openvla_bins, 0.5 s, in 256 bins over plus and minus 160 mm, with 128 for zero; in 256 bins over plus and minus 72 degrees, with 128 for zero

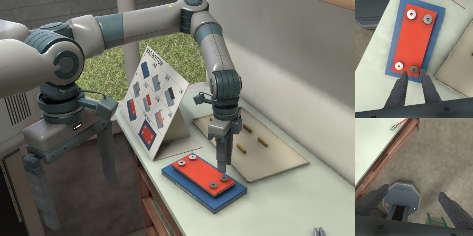R -165 138 694, 5 87 50, -56 44 -70, 128. L 138 136 1161, 5 87 50, 47 -46 75, 31. Camera 809, -5 -86 -50

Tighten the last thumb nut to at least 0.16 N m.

128 128 128 128 128 128 255 126 98 110 127 128 128 220
